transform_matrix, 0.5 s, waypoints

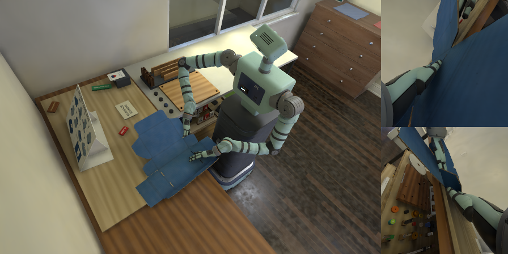R 447 -145 800, 39 4 -92, 58 77 28, 21, tips 47 87 63, 22 119 82, 8 123 91. L 456 65 772, 34 -5 -94, -88 34 -33, 26, tips 46 -87 63, 22 -122 80, 3 -130 84. Base. Camera 1027 531 2050, -42 -45 -79, -80 60 9
right matrix: -0.718 0.576 0.390 0.447 0.639 0.768 0.041 -0.145 -0.276 0.279 -0.920 0.800; gripper: 0.021; thumb: 0.047 0.087 0.063; index: 0.022 0.119 0.082; middle: 0.008 0.123 0.091
left matrix: -0.333 -0.880 0.338 0.456 -0.940 0.337 -0.049 0.065 -0.071 -0.334 -0.940 0.772; gripper: 0.026; thumb: 0.046 -0.087 0.063; index: 0.022 -0.122 0.080; middle: 0.003 -0.130 0.084
base: 0.000 0.000 0.000

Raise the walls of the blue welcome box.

right matrix: -0.759 0.620 0.197 0.448 0.647 0.751 0.131 -0.127 -0.067 0.227 -0.972 0.830; gripper: 0.030; thumb: 0.048 0.087 0.063; index: 0.023 0.121 0.080; middle: -0.006 0.138 0.070
left matrix: -0.344 -0.889 0.302 0.451 -0.935 0.355 -0.020 0.066 -0.090 -0.289 -0.953 0.760; gripper: 0.012; thumb: 0.049 -0.085 0.064; index: 0.026 -0.112 0.089; middle: 0.005 -0.116 0.097
